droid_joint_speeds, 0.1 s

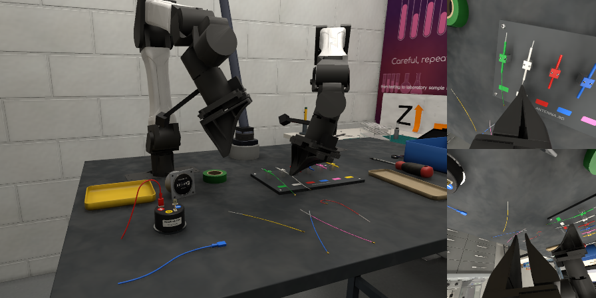R joints 2 -10 116 55 67 -48, 339 -254 118, 30 40 -87, -81 59 -1, 13. L joints 45 32 86 52 74 39, 297 -41 34, -8 -31 -95, 11 94 -32, 0. Camera 859 -524 252, -87 45 -22, 46 89 0

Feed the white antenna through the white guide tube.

[0.00, 0.00, 0.00, 0.00, 0.00, 0.00, 0.82, 0.03, -0.05, 0.09, -0.04, 0.00, 0.04, 1.00]
